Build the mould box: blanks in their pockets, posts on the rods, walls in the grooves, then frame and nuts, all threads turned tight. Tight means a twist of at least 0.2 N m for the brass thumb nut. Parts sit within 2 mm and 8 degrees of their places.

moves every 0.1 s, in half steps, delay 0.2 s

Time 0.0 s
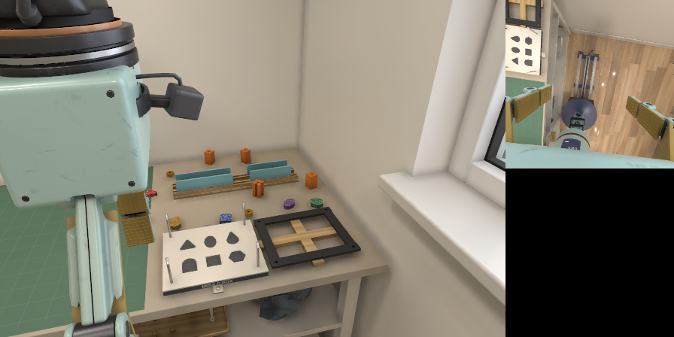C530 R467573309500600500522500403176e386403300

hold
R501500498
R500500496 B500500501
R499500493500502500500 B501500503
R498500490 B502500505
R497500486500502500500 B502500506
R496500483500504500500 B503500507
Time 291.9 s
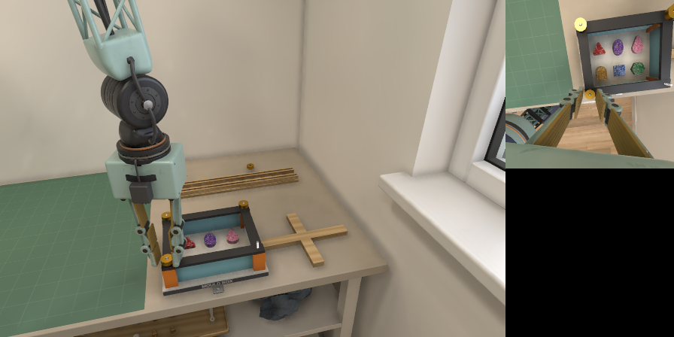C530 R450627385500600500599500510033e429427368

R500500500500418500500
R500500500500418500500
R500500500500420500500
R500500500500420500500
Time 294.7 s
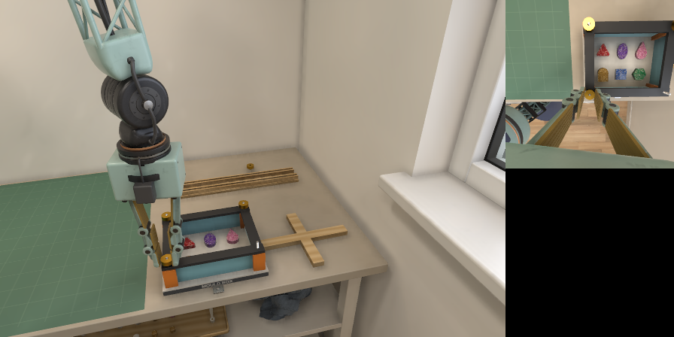C530 R450627385500600501600500491025e429427368

R498500499499580502500
R498500499499580502500
R498500499500580500500
R500500500500580500500
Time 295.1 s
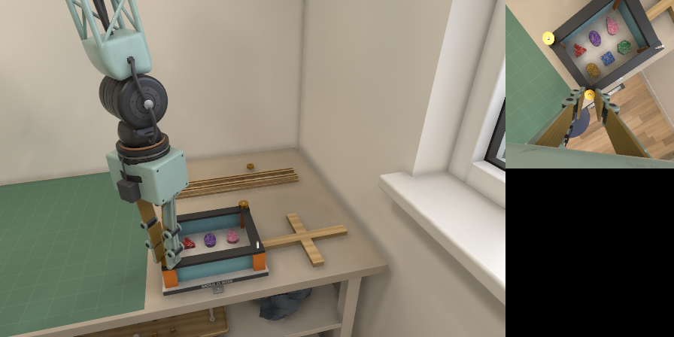C530 R450627385500600500576500436025e429427368

R500500500500580500500
R500500500500580500500
R500500500500580500500
R500500500500580500500
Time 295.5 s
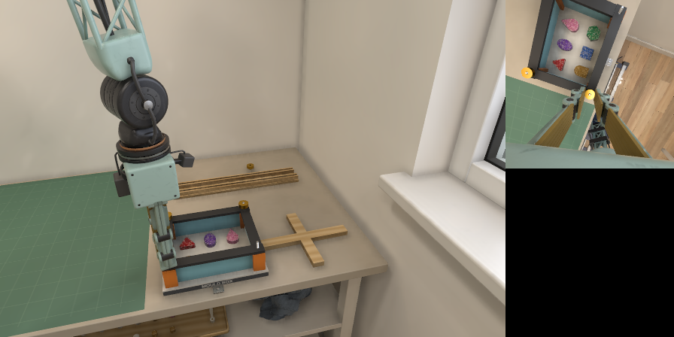C530 R450627385500600500526500403024e429427368

R500500500500578500500
R500500500500580500500
R500500500500580500500
R501500498500580500500
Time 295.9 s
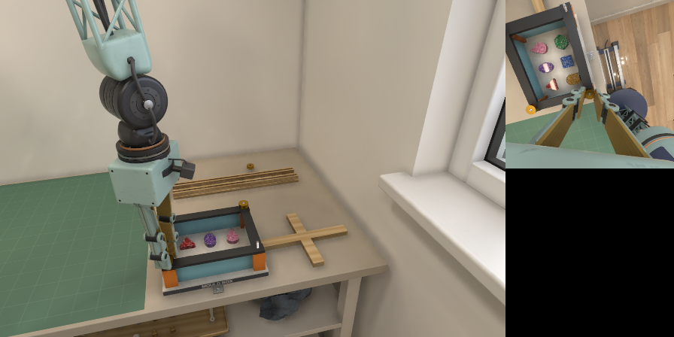C530 R450627385500600500466500406024e429427368

R501500498500582500500
R500500500500582500500
R498500499500582500500
R500500500500582500500
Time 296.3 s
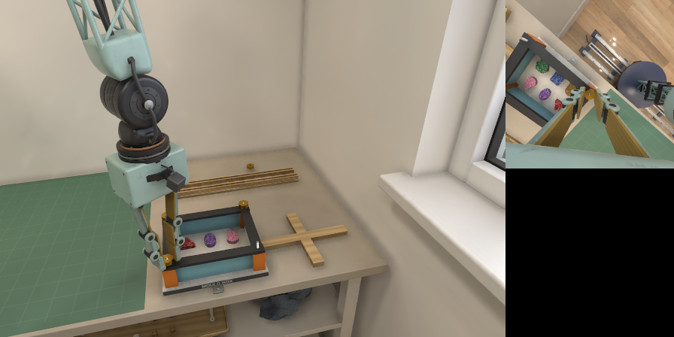C530 R450627385500600500419500441026e429427368

R501500498500582500500
R500500500499582502500
R500500500500580500500
R500500500500564500500
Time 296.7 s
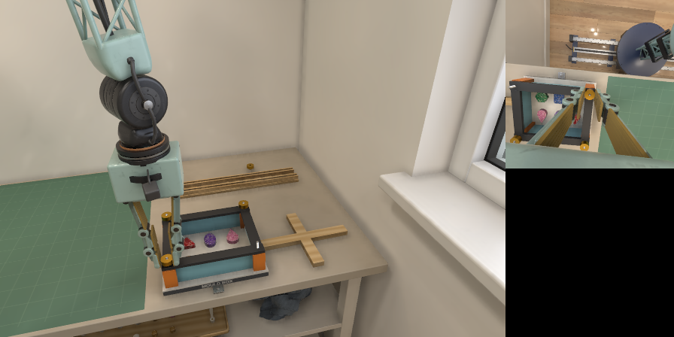C530 R450627385500600500400500498025e430427368

R500500500501542498500
R500500500500522500500
hold
hold
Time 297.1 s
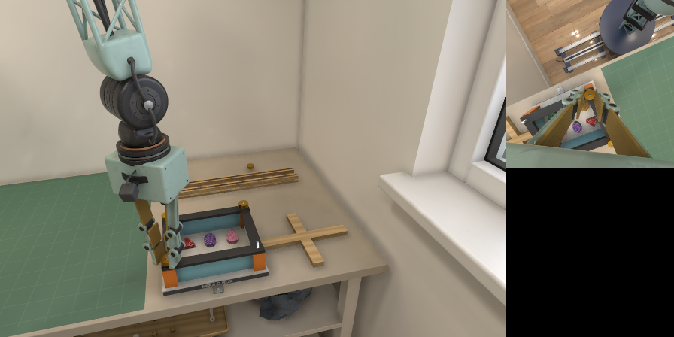C530 R450627385500600500408500538026e429427368

R500500500500522500500
R500500500500542500500
R500500500500538500500
R500500500500522500500
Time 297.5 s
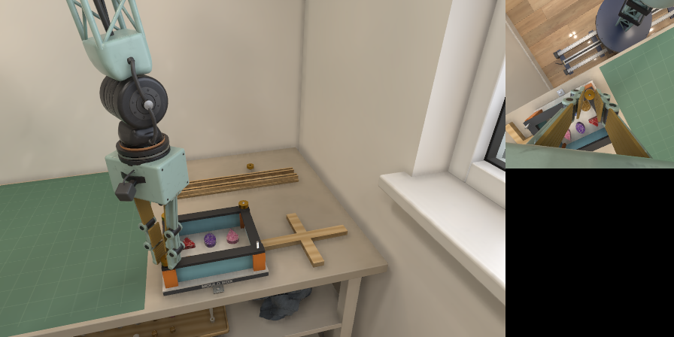C530 R450627385500600500413500549025e429427368

hold
R500500500500502500500
R500500500500502500500
hold
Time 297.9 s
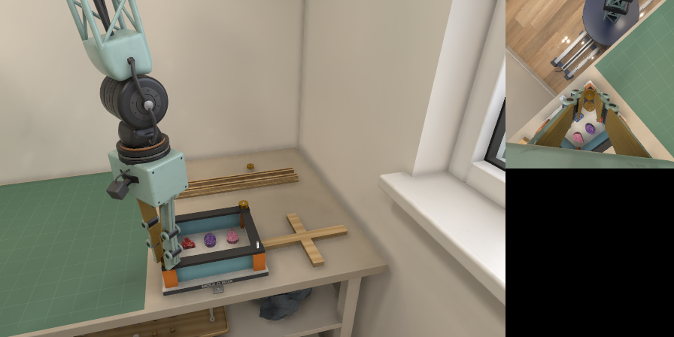C530 R450627385500600500421500561024e429427368

hold
R500500500500502500510
R500500500500500500509
hold
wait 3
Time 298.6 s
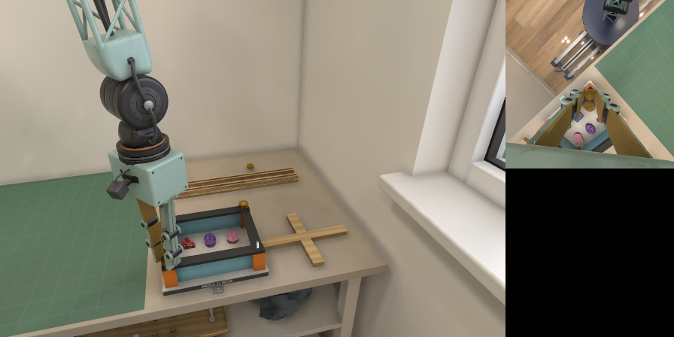C530 R450627385500600500421500562033e429427368

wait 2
R500486500
R501470503500500500505
R503462512500492500500
R509466530500482500500
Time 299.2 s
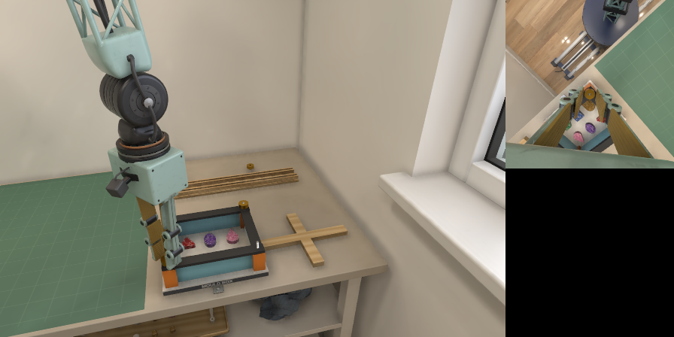C530 R450624385500600500421500562033e427425366

R517482553499466502500
R525498574500452500500
R532510594500440500500
R535512608502432501500
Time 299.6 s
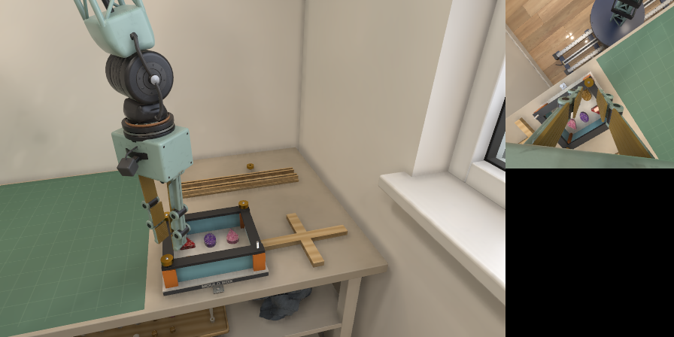C530 R454619396500600500409500541038e423424369

R537512613502428501500
R539512614503426499500
R539510614504426500500
R537512613504426500500
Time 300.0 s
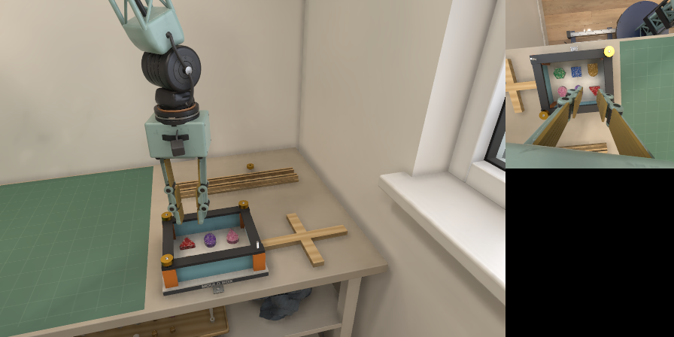C530 R462622420499600498401499488038e425432382

R537512613505426498500
R536512615505426498500
R539512614505426498500
R539512614505428498500
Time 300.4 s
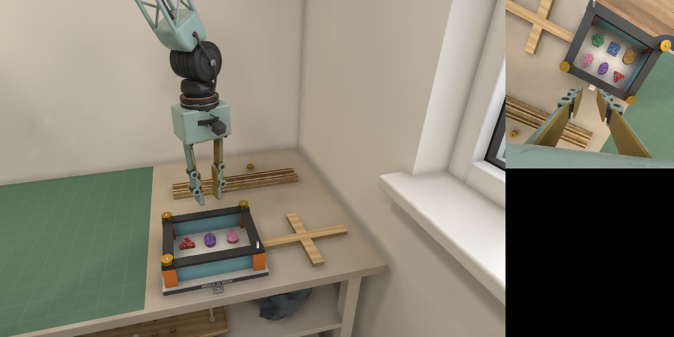C530 R469624445499600498423498437038e427443394

R539512614507428499500
R539512614507426499500
R539514614505426498500
R539512614505428498500
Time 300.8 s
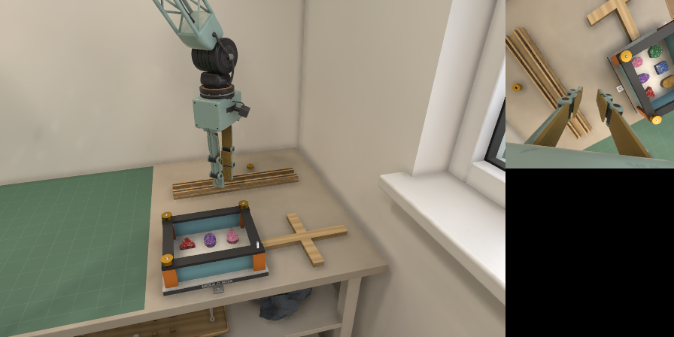C530 R478626469499600498468498405038e429456406

R538512616505426498500
R539514614505426498500
R539514614505428498500
R540514612507430499500
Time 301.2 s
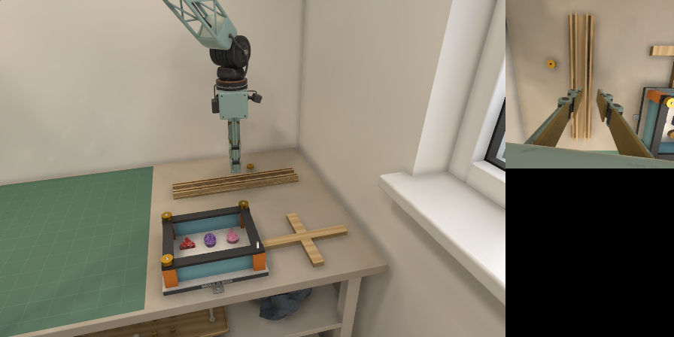C530 R486628494499600498524498403038e432473418

R535512602507436499500
R531514587505444498500
R522528561505460498500
R515542541506476496500
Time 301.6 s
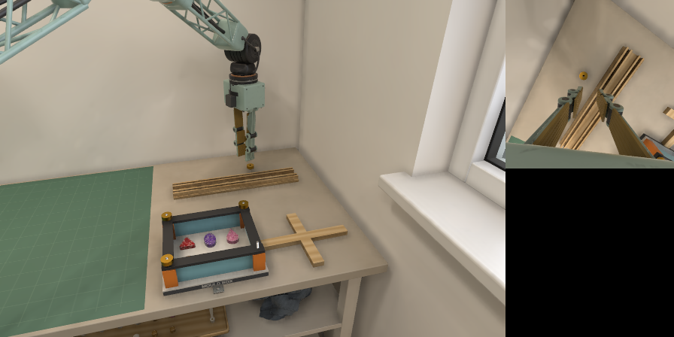C530 R493630516499600497567499425038e435495429

R509544519506488496500
R503536508505496498500
R502520501
hold
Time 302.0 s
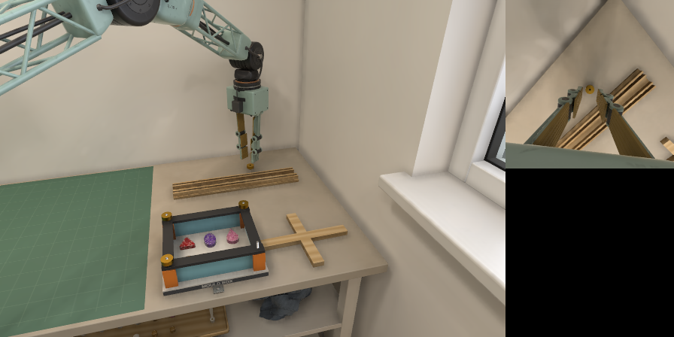C530 R495639521500600499575499434038e436505432

hold
hold
hold
hold
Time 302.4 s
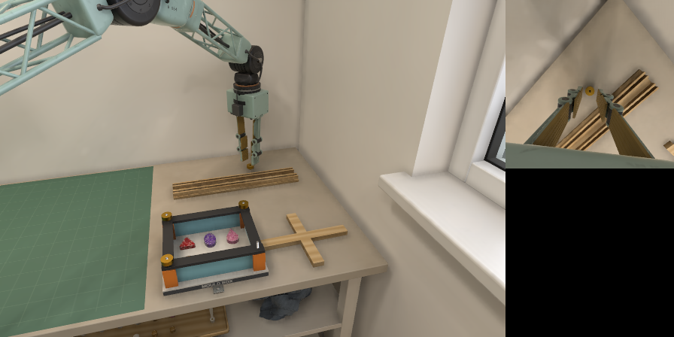C530 R495639521500600500575500434038e436504432

R502512501
R504524502
R504530502
R502524501
R499514502
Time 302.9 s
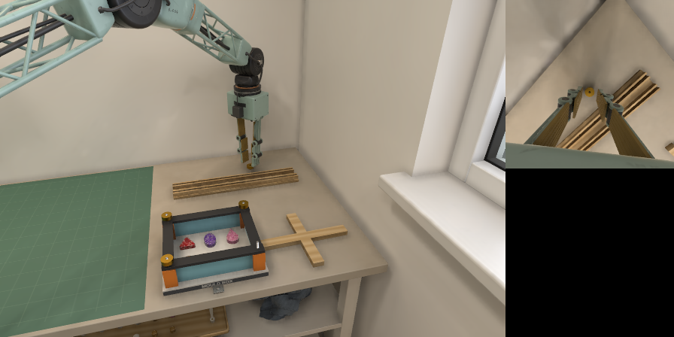C530 R495643521500600500575500434038e437508433

R499506502
hold
R500500500500500500462
hold
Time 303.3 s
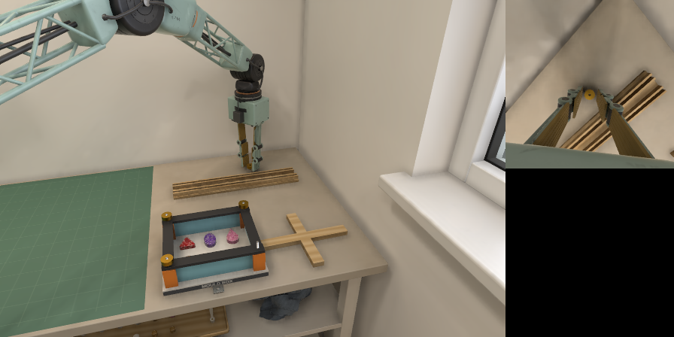C530 R495645522500600500575500434038e437509433

hold
hold
hold
hold
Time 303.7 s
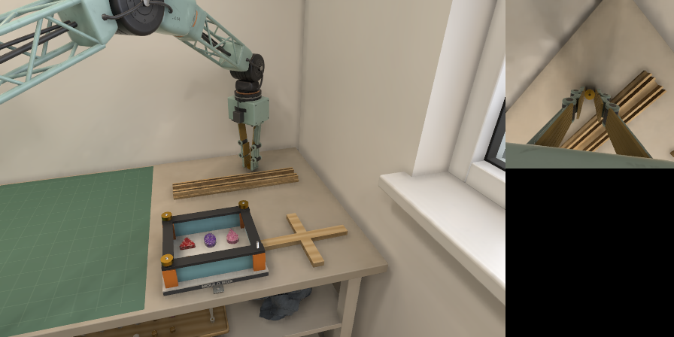C530 R495645522500600500575500434025e437509433

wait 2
R500486500
R501470498
R501448487500492500500
R501442472500484500500
R500450448499470502500
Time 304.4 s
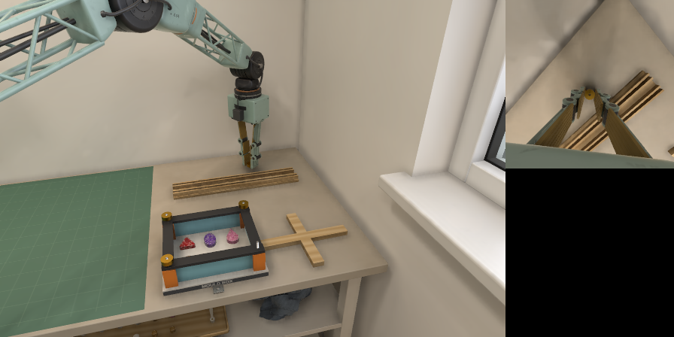C530 R496641521500600500575500434025e436504432

R501466425499456502500
R504480402497442501500
R504478389497434501500
R503480384497432503500
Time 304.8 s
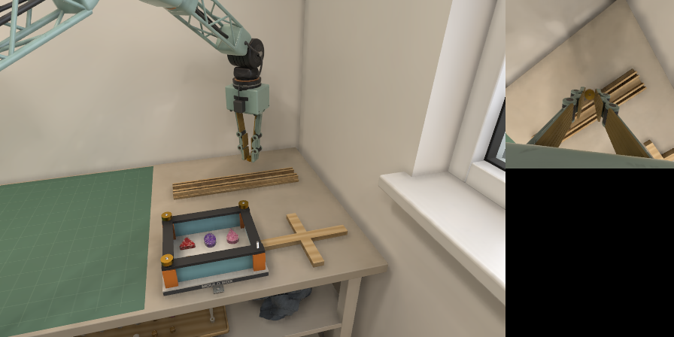C530 R496632508501600502590500457025e437485422

R503480384495432502500
R503480384495430502500
R503482384495430502500
R505482385496430500500
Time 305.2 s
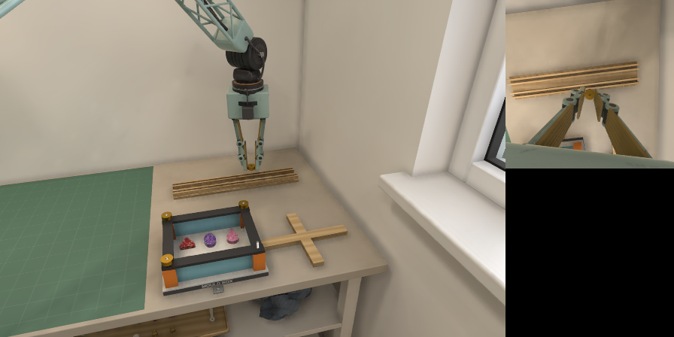C530 R496628483501600502600499508025e438467409

R505482385496430500500
R504480382494432500500
R503480384495432502500
R504482387495432502500
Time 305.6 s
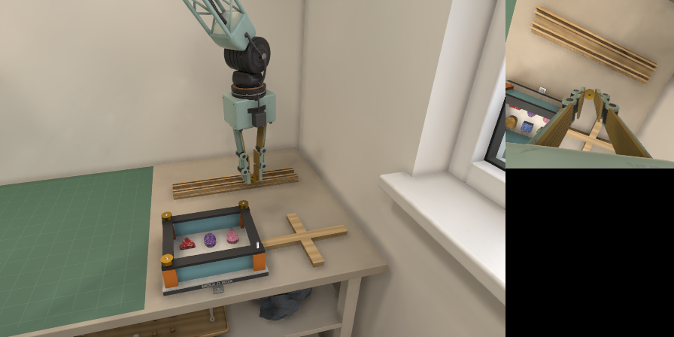C530 R497624458501600503581498558025e440453394

R506482388495432502500
R504484389496432500500
R503482390496434500500
R505482391496434500500
